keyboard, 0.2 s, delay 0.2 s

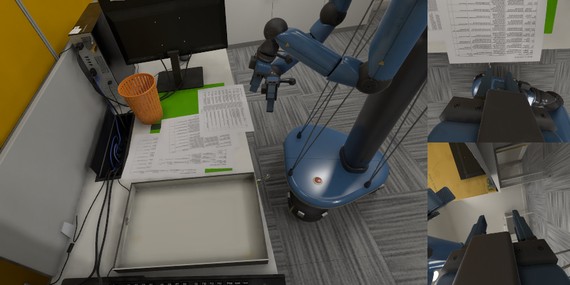R 161 695 772, -22 1 -98, 2 100 1, 59. L 91 593 771, -29 96 4, 13 0 99, 30. Base. Camera 1436, -9 76 64, 99 11 0

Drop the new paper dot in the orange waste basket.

R> a3 s1
